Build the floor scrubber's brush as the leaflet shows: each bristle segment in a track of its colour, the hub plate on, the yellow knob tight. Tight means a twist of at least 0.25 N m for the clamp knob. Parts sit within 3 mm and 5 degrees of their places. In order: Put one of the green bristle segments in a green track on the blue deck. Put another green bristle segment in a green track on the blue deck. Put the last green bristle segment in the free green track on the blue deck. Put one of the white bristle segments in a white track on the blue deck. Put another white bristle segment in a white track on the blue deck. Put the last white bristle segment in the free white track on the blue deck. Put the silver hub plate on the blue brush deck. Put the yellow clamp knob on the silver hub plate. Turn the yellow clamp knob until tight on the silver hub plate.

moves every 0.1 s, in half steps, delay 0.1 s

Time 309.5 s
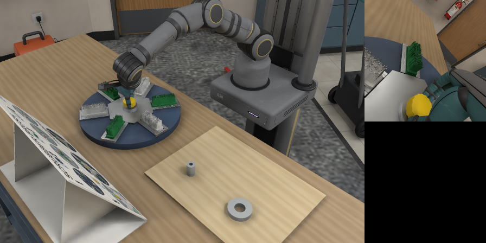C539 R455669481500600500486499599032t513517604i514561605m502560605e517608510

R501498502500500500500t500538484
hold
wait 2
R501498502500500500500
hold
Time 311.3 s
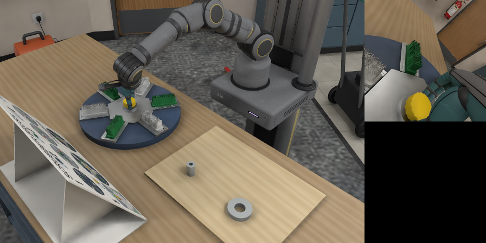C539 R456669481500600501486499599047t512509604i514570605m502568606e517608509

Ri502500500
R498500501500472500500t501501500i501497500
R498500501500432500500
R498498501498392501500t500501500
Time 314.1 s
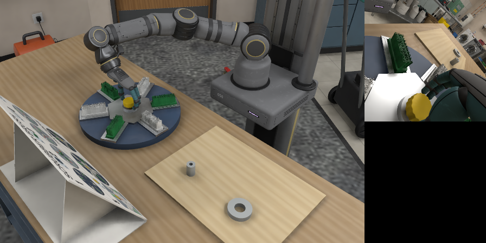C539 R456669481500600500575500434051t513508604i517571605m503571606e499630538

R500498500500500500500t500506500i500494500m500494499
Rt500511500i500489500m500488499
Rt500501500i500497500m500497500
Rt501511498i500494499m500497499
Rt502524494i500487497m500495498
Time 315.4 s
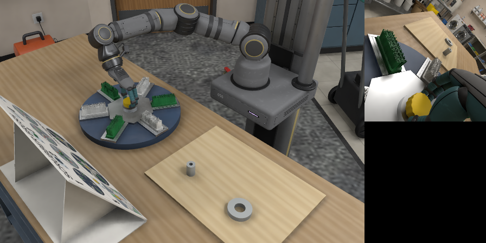C539 R455669481500600501556501417032t513517604i517562605m504561605e501627547

R502500499498640501500t502520495m500495499
R502502499498642501500i500488497m500495499
R503502500498642501500t502522495i500487497
R503504500497642500500t503525493i500485496m500494498
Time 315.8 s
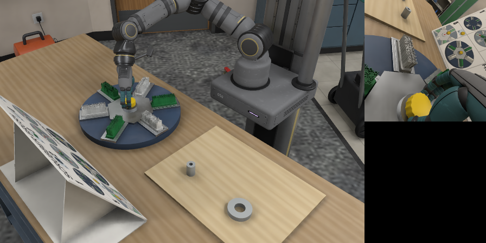C539 R456669481500600502485502401033t512516604i518562605m503561605e511613561

R503506500498640501500t504527492i499484496m501493498
R501504502498640501500t505528492i499483496m501492498e607394343
R500500503500642503500t507531490i499481495m501490498
R500498503498642504500t506532488i499479494m500489497
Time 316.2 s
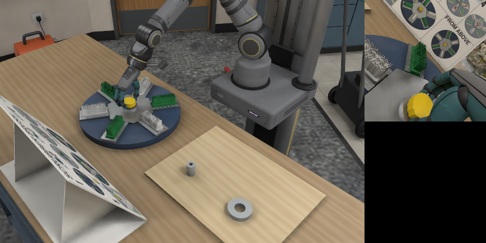C539 R456669480502600502421502439032t509517604i518562605m503562605e528590545

R498498501499644506500
R497498502501644504500
R497500502504644505500e455538429
R497500502504644502500t505529490i498480494m501489497
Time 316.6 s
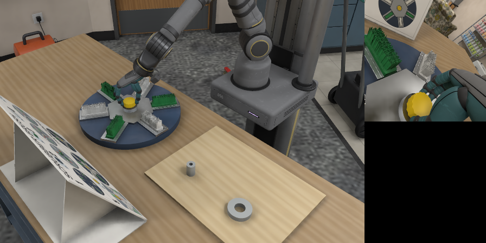C539 R456669481502600499401502511032t511519604i519563605m503563605e534587528

R498500501504642502500t504527491i498481495m501491497
R498500501504642502500t504526492i498483496m501492498
R501500502503642500500t503523493i498486497m500494498
R501500502504620499500t503521495i498488498m500495499
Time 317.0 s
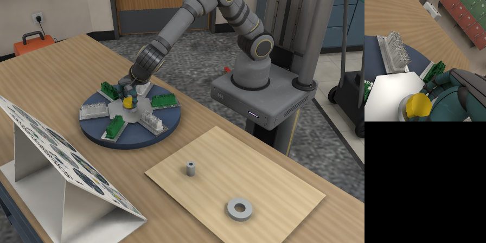C539 R455669481500600499437501577032t510517604i519561605m503562605e524596517

R503500500504578499500t503519495i499489498
Rt504520495
R503500500502514499500
Rt504523494i498487497m501494498
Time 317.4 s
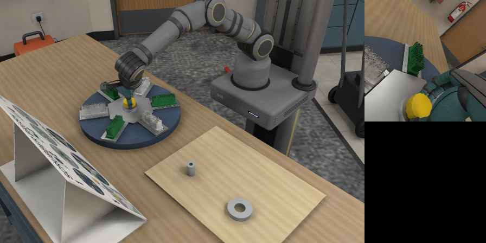C539 R455669481499600500483500599033t510517604i519562605m503562605e518607509

Rt504525493i498485496m501493498
Rt504526492
Rt502514497i499492498m500496499
Rt500499500i501500500m499500500
Ri500501500m500501500
Rt500499500i500502500m500502500
Rt500499500i500502500m500503500
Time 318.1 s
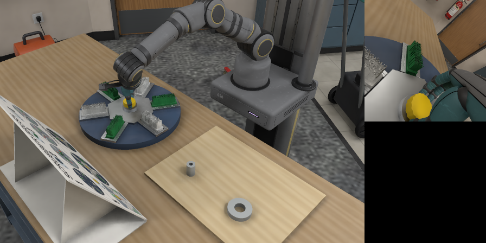C539 R456669481500600500485500599037t510514604i519564605m503563605e518608509

Rt500498500i500503500m500503500
Rt501492500i500507500m500508500
Rt502494500i499506500m500506500
hold
hold
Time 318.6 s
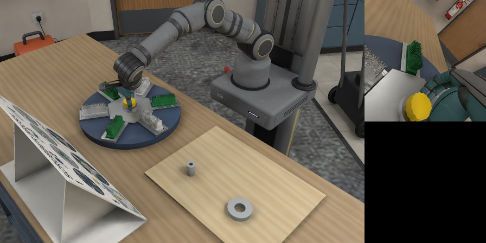C539 R456669481500600500485500599049t511509604i519570605m503570605e518608509

R498500501500478500500t501500500e506482515
R498500501500436500500
R500498500500398500500
R501498502500372500500
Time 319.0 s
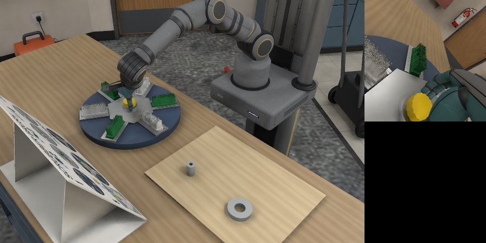C539 R455669481500600500468500595050t513508604i518571605m503571605e518605510

R503498500500364500500
R503498500500360500500e565430577
R503498500500360500500
R503498500499358498500
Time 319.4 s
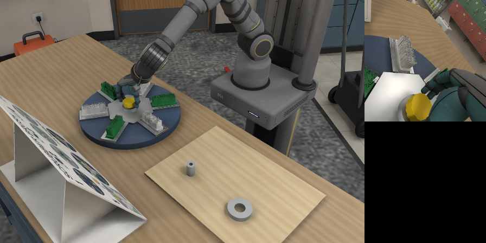C539 R455669481500600500409500541050t513508604i518571605m503571605e530590524

R503500500499360498500
R501500502499362498500
R498502501498364501500e474510602
R496498501497364502500
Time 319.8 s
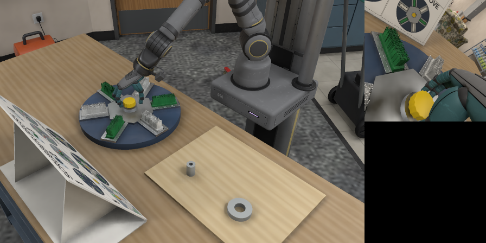C539 R457670481502600502406503466050t513508604i518571605m503571605e534587535

R493494500496362501500
R491486502493360500500
R491482502493360500500
R491486504492360499500
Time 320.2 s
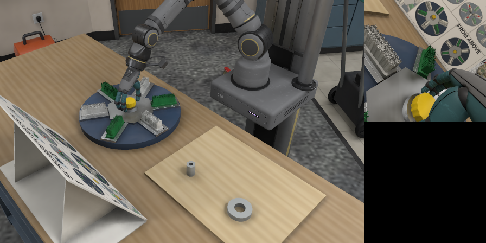C539 R457670480501600504446503416051t513508604i518571605m503571605e522596552

R494492505493360498500
R497498502495358496500
R498502501496358495500
R501504502499358496500
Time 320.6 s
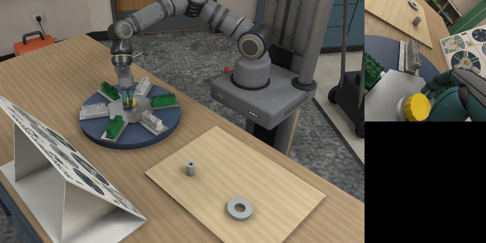C539 R455669481498600501529501404051t513508604i518571605m503571605e505622556

R501504502499378496500
R504504502499418496500
hold
hold
